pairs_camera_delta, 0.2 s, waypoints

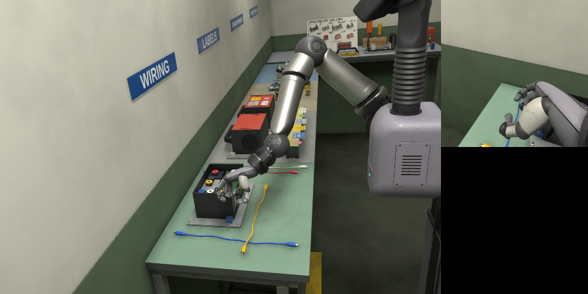R 27 152 999, -18 96 -21, -92 -9 38, 17, tips 14 18 91, 14 60 92, 5 37 62, -8 34 56. Base. Camera 1523, -12 -91 -40

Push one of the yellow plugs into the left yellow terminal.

position x=+21 y=+68 z=-1 rotation rx=+4.3 ry=-3.0 rz=-5.1 grip=+1 thumb thumb_x=+0 thumb_y=-1 thumb_z=+0 index index_x=+0 index_y=+0 index_z=+0 middle middle_x=+0 middle_y=+0 middle_z=+0 ring ring_x=+0 ring_y=+0 ring_z=+0 | base forward=+0 left=+0 turn_left=+0.0
